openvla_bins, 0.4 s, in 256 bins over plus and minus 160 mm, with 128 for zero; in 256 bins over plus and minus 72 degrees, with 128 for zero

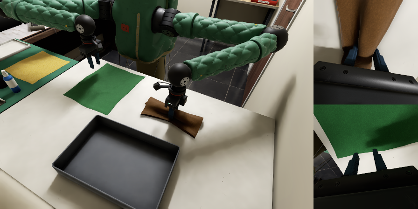R -337 -221 948, -4 69 72, -48 62 -62, 36. L 75 36 791, -4 69 72, 48 -62 62, 39. Base. Camera 1404, 4 -69 -72

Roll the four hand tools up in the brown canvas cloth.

128 128 128 128 128 128 84 127 127 129 128 128 128 80 128 128 128
